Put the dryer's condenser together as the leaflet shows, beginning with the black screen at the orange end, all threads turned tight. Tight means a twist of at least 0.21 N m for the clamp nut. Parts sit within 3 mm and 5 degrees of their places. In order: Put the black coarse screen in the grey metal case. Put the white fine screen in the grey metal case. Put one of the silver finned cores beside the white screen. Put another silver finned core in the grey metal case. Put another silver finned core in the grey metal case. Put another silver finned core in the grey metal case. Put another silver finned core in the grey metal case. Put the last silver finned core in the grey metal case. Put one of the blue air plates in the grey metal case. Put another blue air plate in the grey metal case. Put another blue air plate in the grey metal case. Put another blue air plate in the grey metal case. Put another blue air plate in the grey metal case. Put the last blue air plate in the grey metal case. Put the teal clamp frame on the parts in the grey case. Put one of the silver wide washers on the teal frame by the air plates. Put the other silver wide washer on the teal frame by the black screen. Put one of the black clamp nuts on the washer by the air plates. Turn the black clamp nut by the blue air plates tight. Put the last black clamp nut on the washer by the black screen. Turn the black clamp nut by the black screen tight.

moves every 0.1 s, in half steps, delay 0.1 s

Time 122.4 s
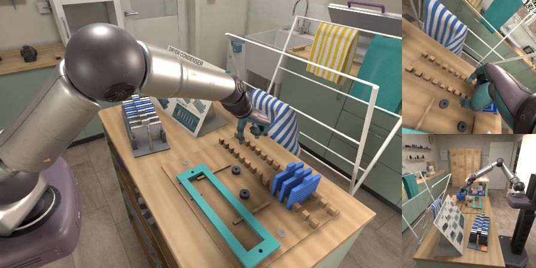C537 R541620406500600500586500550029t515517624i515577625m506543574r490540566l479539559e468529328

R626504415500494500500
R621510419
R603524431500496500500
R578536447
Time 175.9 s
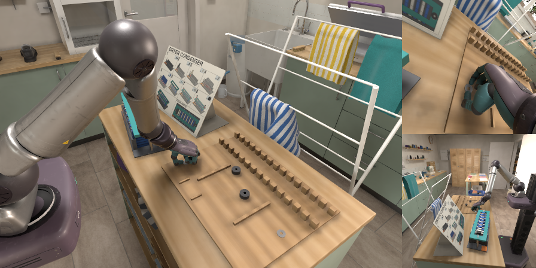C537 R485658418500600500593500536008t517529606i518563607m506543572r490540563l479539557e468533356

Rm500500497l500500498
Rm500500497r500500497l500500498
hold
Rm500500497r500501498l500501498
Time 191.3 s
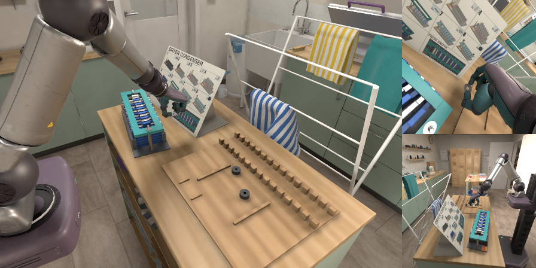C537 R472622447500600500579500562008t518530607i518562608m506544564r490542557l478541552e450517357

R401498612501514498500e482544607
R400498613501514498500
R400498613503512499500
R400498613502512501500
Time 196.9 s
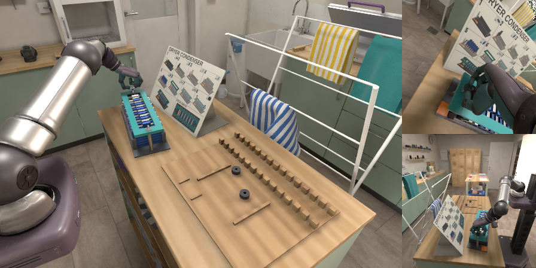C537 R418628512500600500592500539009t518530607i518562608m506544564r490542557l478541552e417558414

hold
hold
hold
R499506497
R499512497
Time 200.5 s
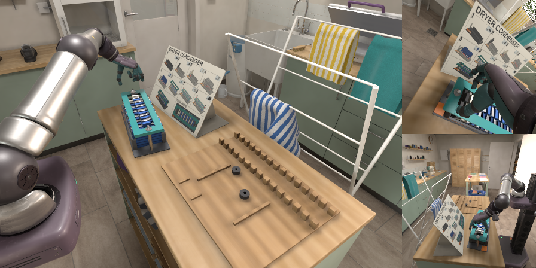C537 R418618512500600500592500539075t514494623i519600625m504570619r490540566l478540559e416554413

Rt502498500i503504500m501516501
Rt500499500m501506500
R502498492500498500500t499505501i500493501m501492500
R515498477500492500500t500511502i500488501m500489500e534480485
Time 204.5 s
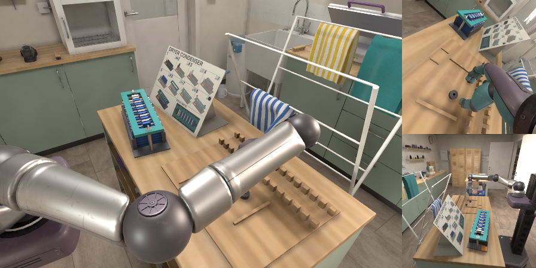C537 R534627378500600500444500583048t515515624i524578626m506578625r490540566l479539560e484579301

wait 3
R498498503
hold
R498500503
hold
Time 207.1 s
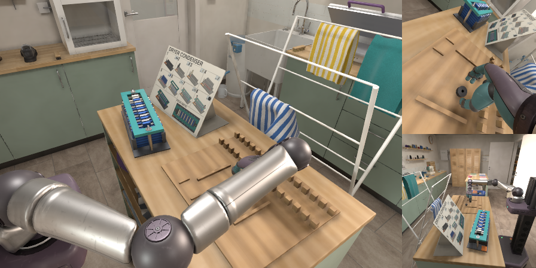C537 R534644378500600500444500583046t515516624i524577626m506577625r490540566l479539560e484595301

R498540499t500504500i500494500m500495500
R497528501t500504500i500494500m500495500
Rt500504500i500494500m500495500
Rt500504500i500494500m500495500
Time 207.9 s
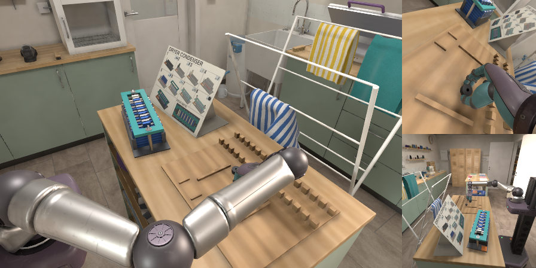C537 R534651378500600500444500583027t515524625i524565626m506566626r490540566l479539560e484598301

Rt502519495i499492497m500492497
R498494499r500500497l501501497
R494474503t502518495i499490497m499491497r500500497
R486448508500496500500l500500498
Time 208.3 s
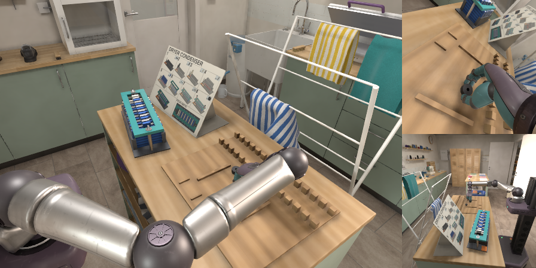C537 R534651378500600500444500583024t515526624i524564625m507566625r491540563l479539557e484598301

R464426523500488500500r500500497l500500498e499468506
R439416539500478500500e503462515
R416422556500468500500r499500497l500501498e503464520
R400434568500460500500e505468528
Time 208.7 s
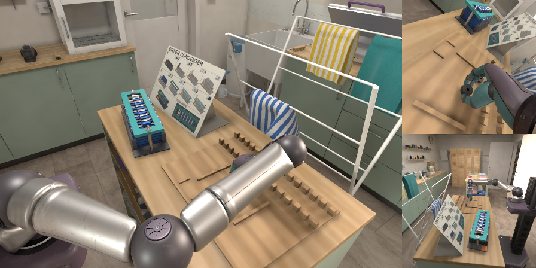C537 R530642381500600500440500580024t515526624i524564625m506566625r491540560l479540554e484594302

R390446574500456500500e509476537
R386452576500454500500r500501499l500501498e511478545
R385454575500454500500e511478550
R384454577500454500500e512480557
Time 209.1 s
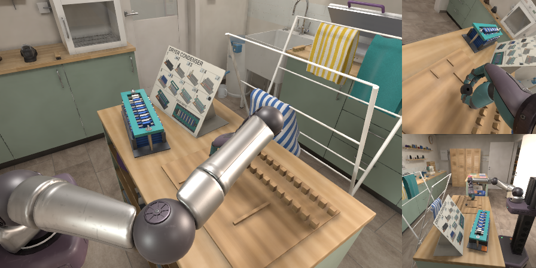C537 R514633392500600500424500565024t515526624i524564625m506566625r490540558l478541552e485589306

R384456577500454500500r500501499
R385456578499454502500
R385456578499454502500
R384458577499454502500r500502499e507480586
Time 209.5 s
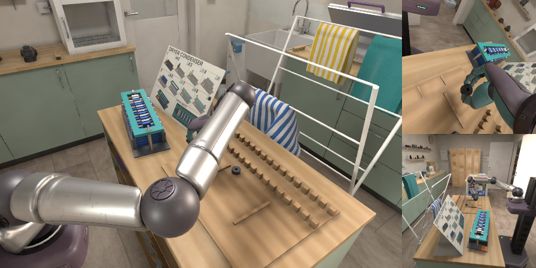C537 R496626404501600500410501544024t515526624i524564625m506566625r490541557l478542551e487585316

R384458577502456501500e505484592
R384460577502454501500e502486599
R384466577502454501500e497486608
R383474579500454500500e491490614
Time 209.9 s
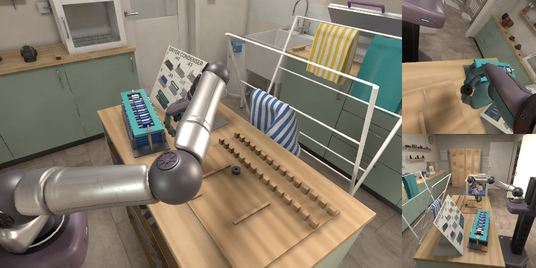C537 R478619417500600500402500521024t515526624i524564625m506566625r490543556l478542551e488582330

R380482579500454500500e485494620
R383490579500454500500
R395494569500458500500
R414496555502466501500
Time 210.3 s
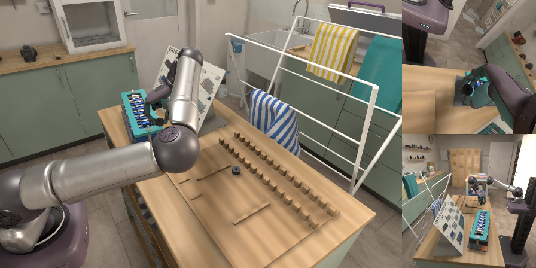C537 R460616429500600500400500495024t515526624i524564625m506566625r490543556l478542551e486581348

R442498534502478501500
hold
hold
hold
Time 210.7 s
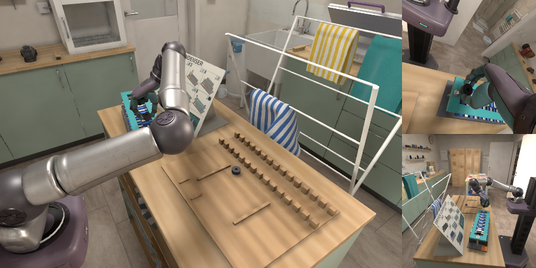C537 R449616437500600500402500480024t515526624i524564625m506566625r490543556l478542551e483580360

R498498499
hold
R499500497
R501510494
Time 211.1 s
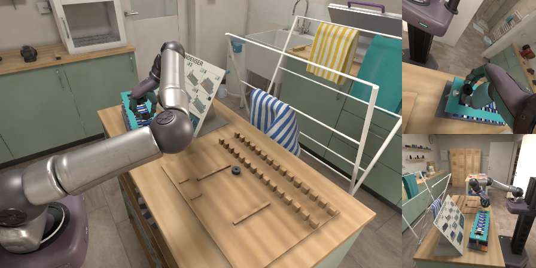C537 R449616437500600500402500480024t515526624i524564625m506566625r490543556l478542551e483580360

R505522491
R505530491
R503532495
R500526496
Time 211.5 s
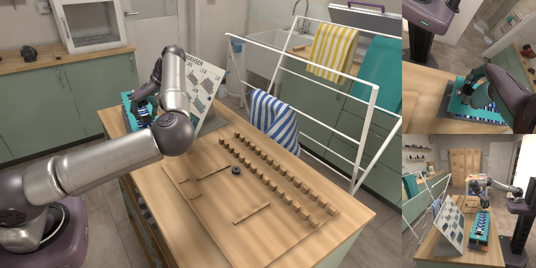C537 R450619436500600500402500480024t515526624i524564625m506566625r490543556l478542551e483581359

R499522497e504518500
R499524497
R499526497
R499520497
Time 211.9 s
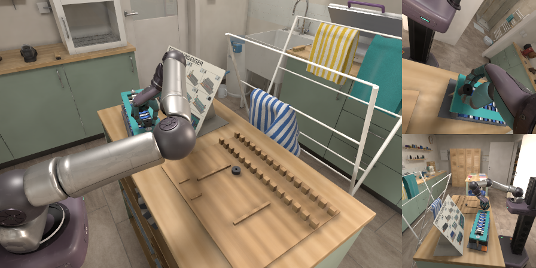C537 R450623436500600500402500480024t515526624i524564625m506566625r490543556l478542551e484584359

hold
hold
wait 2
Ri497489497m501492497
R498500499500522500500t502524492i497486495m500489495
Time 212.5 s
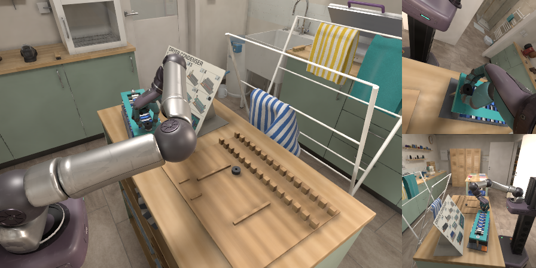C537 R450626436500600500402500480024t516526624i525564625m506565625r490543556l478542551e484585359

R498500499500564500500t503526491i497485495m500488495e514488439
R500500500500604500500e518476398
R501498498500630500500t502526491
R501498498500640500500e499438367
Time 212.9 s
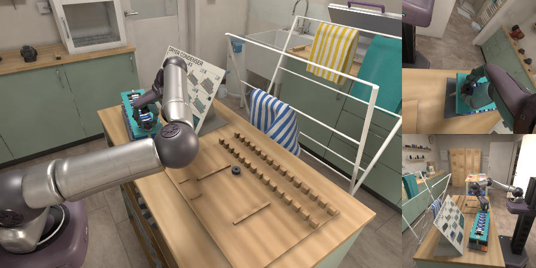C537 R450626436501600500401501514023t516526624i524564625m506565625r490543556l478542551e486583352

R501498498502644501500
R501500498502644501500
R501500498503640499500e422340418
R501500498503634499500
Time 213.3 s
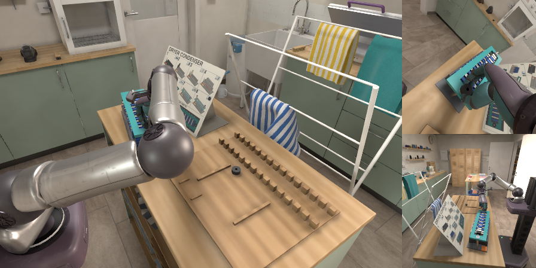C537 R450626437501600499438501579023t516526624i524564625m506565625r490543556l478542551e484571332

R501500498503624499500
R502500497503616499500
R502502497503610499500
R502502497503606499500
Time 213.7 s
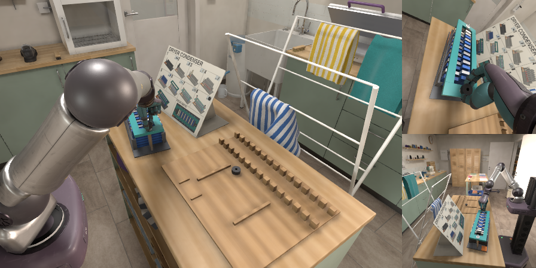C537 R450626437500600499501501600023t516526624i524564625m506565625r490543556l478542551e464541329

R503500495503606499500e296400581
R503498495503608499500
R505498496503612499500
R505498496501618498500
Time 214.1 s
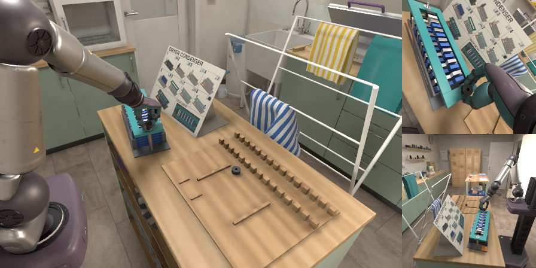C537 R450626437499600499554501584023t515526624i524564625m506565625r490543556l478542551e432521341

R503498495499628497500
R503498495499636497500e511524591
R503498495497642496500
R501500494497644496500
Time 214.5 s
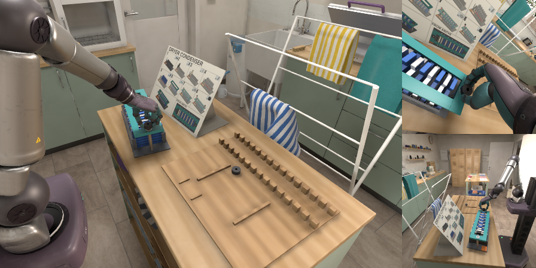C537 R450626437498600501595501531023t515526624i524563625m506565625r490543556l478542551e426521351

R501500494497646496500
R499500493497646498500i498487496m500490497e528558610
R499500493497646498500
R497500494497646501500
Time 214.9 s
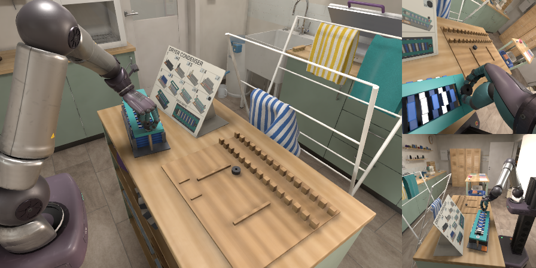C537 R450626436500600501589501455023t514525624i524562625m506564625r490543556l478542551e429528368

R497500494497646501500e511556582
R496500495497630501500e493542570
R497500496497588501500t505528491
R497498496497548501500
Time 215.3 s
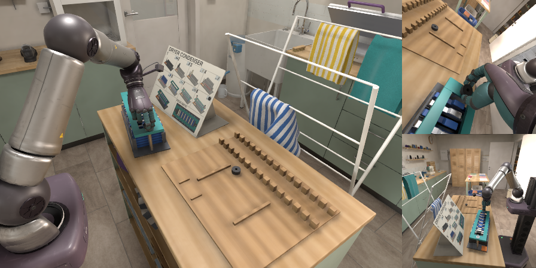C537 R450626436501600501534501406023t514525624i524562625m507564625r490543556l478542551e432536380

hold
hold
hold
Rt506528491
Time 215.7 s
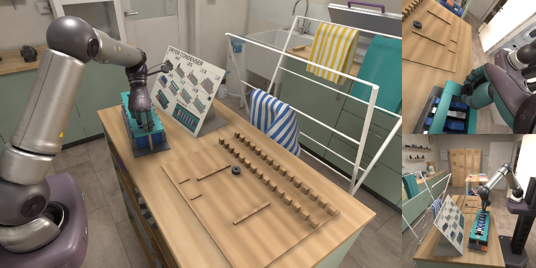C537 R450626436501600500521500402023t514525624i524562625m507565625r490543556l478542551e431537383

R497500496499498502500t504517496i498492498m500493498
R497500496499494502500t500503500i500499500m500499500e489500503
R499500497499488502500t499498500i500502500m500502500e480496503
R499500497502480501500t500497500i500504500m500504500
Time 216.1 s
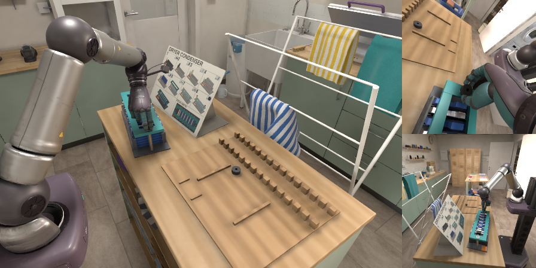C537 R450626436500600500523500403025t514524625i524563626m507565626r490543556l478542551e430537383

R499500497502460501500t500494499i500510499m500508499r500499501l500499501
R499498497502424501500t501494500i500509500m500508500r500499502
R499498497500390500500t501498500m500505500r500498506l501498505
R499498497500368500500r500499504
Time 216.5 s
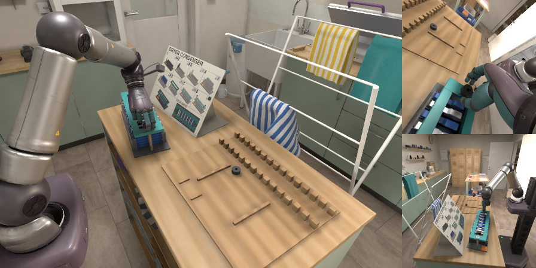C537 R450626436500600500546501411040t515518624i524573625m507574625r490542557l478541552e427535382

R498498499500358500500t500502500l500499503
R498498499501354498500r500498503l500500502
R498496499501352498500r500498503
R497496496501352498500r500499503l500500502e483454392
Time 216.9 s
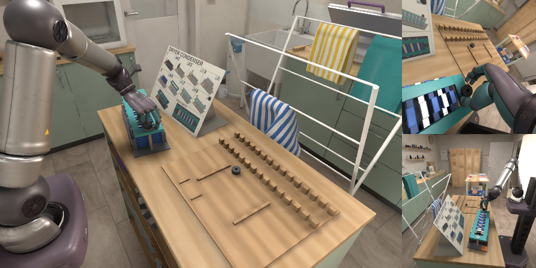C537 R451626436499600500594501467040t515519624i524574626m507574625r490540563l478539556e422527370

R497498498501352498500
R497498498501352498500r500501502l500500502
R495498497501358498500
R495498497501376498500
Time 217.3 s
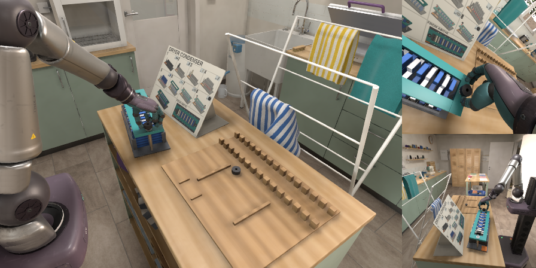C537 R451626437499600499590501545040t515519624i524574626m507574625r490540565l478539559e420520354

R497498496503396499500
R500496500503410499500e554506452
R503496499504416500500
R503496499503418502500
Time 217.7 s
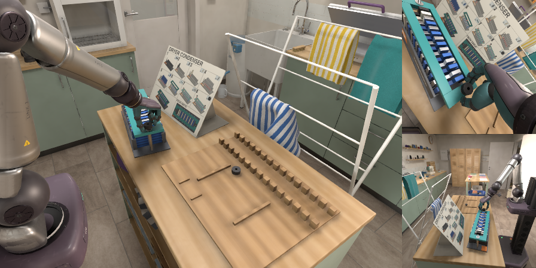C537 R450626436500600498550502586040t515519624i524574626m507574625r490540566l478539559e422519345

R503494499503420502500
R502492501503416502500e667578431
R502492501503406502500e674602435
R500492500503392502500e676628447
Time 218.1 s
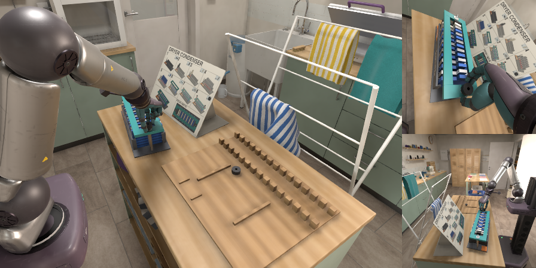C537 R450627436500600498508502600039t515519624i524573626m507574625r490540566l478539559e443526336

R499492497503378502500
R499494497503366502500
R499496497503358502500
R499500497502354501500
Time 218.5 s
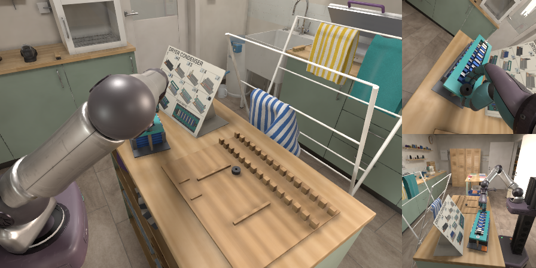C537 R450626437500600499447501584040t515519624i524574626m507574625r490540566l478539559e470547330

R497502496500352500500
R497502496500352500500
R496502495499352502500e509580643
R497500496497352501500
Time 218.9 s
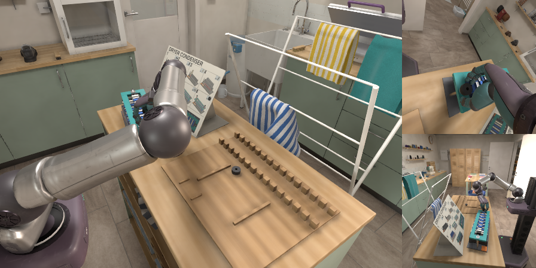C537 R450626436501600501402500522040t515519624i524574626m507574625r490540566l478539559e482568343

R497500496497382501500
R497500498496426500500
hold
hold
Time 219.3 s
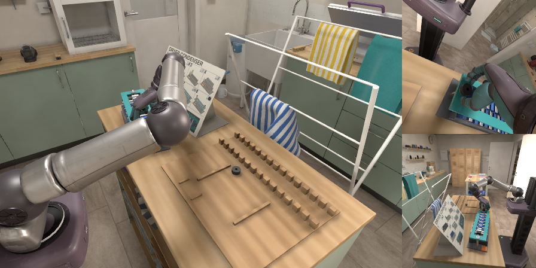C537 R450626436499600501407499464040t515519624i524574626m507574625r490540566l478539559e481576361

hold
R499498497501498498500
hold
hold
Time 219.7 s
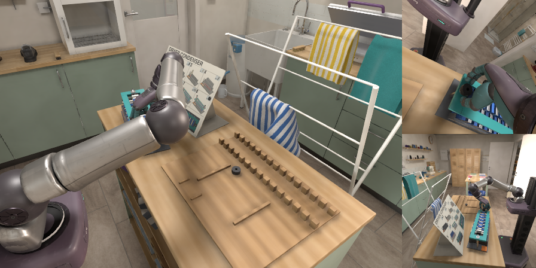C537 R450626436500600500408500461040t515519624i524574626m507574625r490540566l478539559e480576363

R499496497t500503500i500497500m500497500
Rt500505500i500494500m500495500
R499496497t500505500i500494500m500495500
R499496497t500505500i500494500m500495500
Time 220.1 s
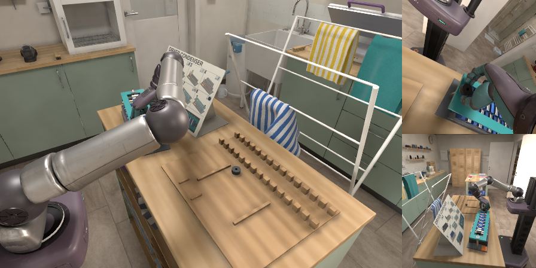C537 R450626436500600500408500460032t515523624i524570626m507571625r490540566l478539559e480576363

Rt500504500i500494500m500495500
Rt500499500i500494500m500495500
Rt500505499i499496499m499498499
R501498498500506500500t501516496i498493497m499494497r500500498l501500498
R501498498500544500500t502526492i498489496m499490495r500500497e512496463
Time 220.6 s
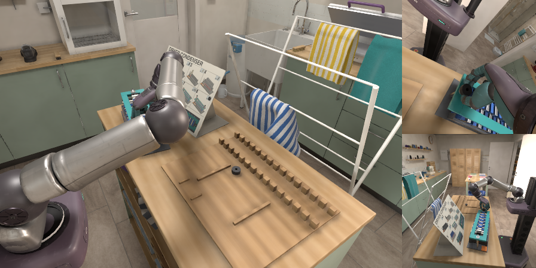C537 R450625436500600500408500460027t515524625i524565626m507566626r490540566l478539559e480575363

R501498498500586500500t502526491i498487495m500489495l501501497
R499498497500620500500i498486496m500488496r500500497
R499496497502636501500r500500497l500500498e509448370
R499496497502642501500t504524492m500487495l500500498
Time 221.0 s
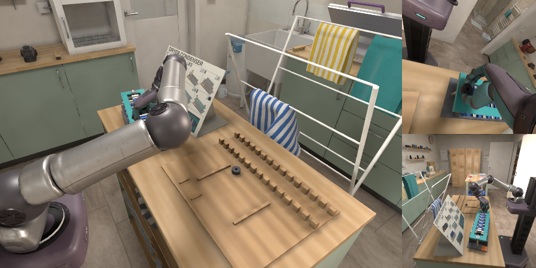C537 R450626436501600500400501494023t514527624i525565625m506566625r491540562l479540556e482573354

R501498498502646501500r499500497l500500498
R501498498502646501500
R501498498502646501500r500501497l500501498
R500498496503640499500
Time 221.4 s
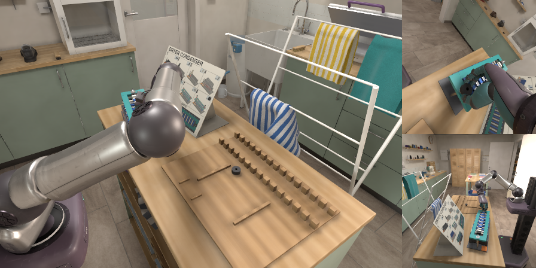C537 R450625436501600499424501565023t514527624i525565626m507566625r490540559l479540554e479559335

R500498496503632499500
R500500496503620499500t504521493i497488496m499490496r500501499l500501498
R500500496503608499500t504524493i497487496m499488496
R502498497501598498500t505525492i497486496r499501499e309404563
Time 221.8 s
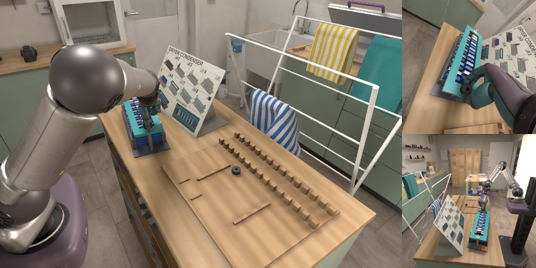C537 R450626436500600499486501599023t514527624i525565626m507566625r490541557l478541552e455533332

R503498495501590498500r499501499e331434561
R503498495501582498500r499501499
R501496494501576498500
R501496494501572498500
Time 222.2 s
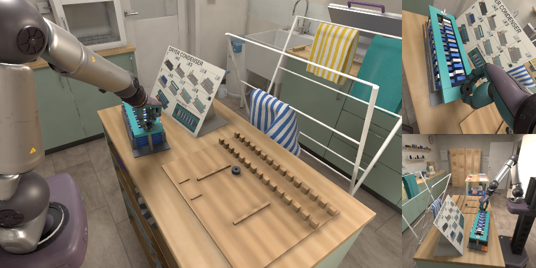C537 R450626436500600499536501593023t515527624i524565626m506566625r490542556l478542550e428520341

R500498496501576498500
R502498497501592498500
R502498497499608497500
R502498497499624497500e506516572
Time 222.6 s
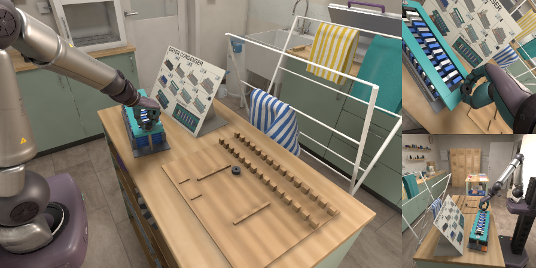C537 R450626436499600500570501571023t515527624i524565626m506566625r489543556l478542550e417518347

R502498497499636497500
R502498497499642497500
R500498496499646497500t502526491r500501500
R500498496498646499500
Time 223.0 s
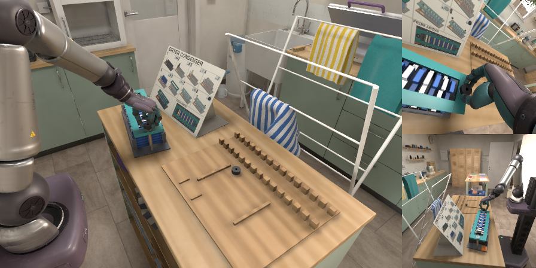C537 R450626436499600501600501510024t516526624i524564626m506565625r489543556l478542550e418521359

R498498495498646499500
R497498496498646499500
R497498496497646501500e532562589
R497498496497644501500
